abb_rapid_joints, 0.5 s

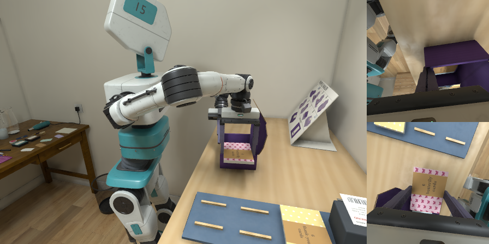R joints 117 32 -111 99 -68 82 -28, 456 -143 106, 0 -1 -100, -100 2 0, 104. L joints 86 54 -93 118 -73 49 -35, 393 50 49, -1 -66 -75, 100 -1 0, 3. Torso joints 391. Base. Camera 383 -880 498, -17 92 -35, 99 16 -4
T_ROB_R: MoveAbsJ [117.0,32.4,-111.0,98.9,-68.3,81.8,-28.4], vmax, fine, tool0;
T_ROB_R: g_MoveTo 104.3;
T_ROB_L: MoveAbsJ [85.7,54.3,-93.1,118.2,-72.7,49.4,-35.4], vmax, fine, tool0;
T_ROB_L: g_MoveTo 2.6;
Set_torso [390.5];
Set_base [0.0,0.0,0.0];

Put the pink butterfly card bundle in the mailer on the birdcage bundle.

T_ROB_R: MoveAbsJ [114.1,15.4,-108.2,88.2,-66.2,80.2,-22.4], vmax, fine, tool0;
T_ROB_R: g_MoveTo 94.3;
T_ROB_L: MoveAbsJ [85.4,54.4,-93.0,118.2,-72.4,49.1,-35.8], vmax, fine, tool0;
T_ROB_L: g_MoveTo 0.0;
Set_base [0.0,-0.1,0.0];
